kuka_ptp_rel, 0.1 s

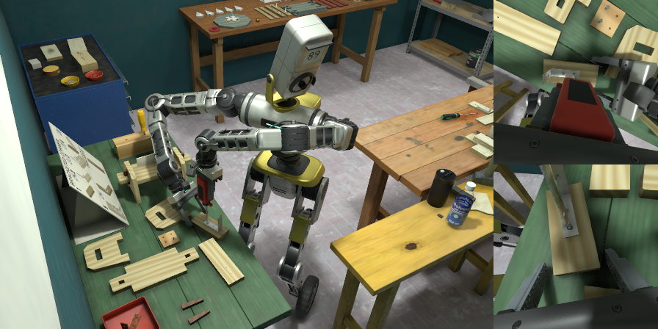R joints 53 75 -82 117 102 -40 -56, 352 -195 839, 12 63 -77, 99 -17 1, 78. L joints 115 -12 -108 82 115 -70 70, 362 -141 996, 7 -3 -100, -29 -96 1, 42. Torso joints 411. Base. Camera 1267 474 1988, -70 -35 -63, -46 89 1

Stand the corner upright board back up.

L: PTP_REL {A1 -0.13, A2 -0.04, A3 -0.10, A4 0.03, A5 -0.11, A6 0.12, A7 0.06}
L: GRIP(31.8)
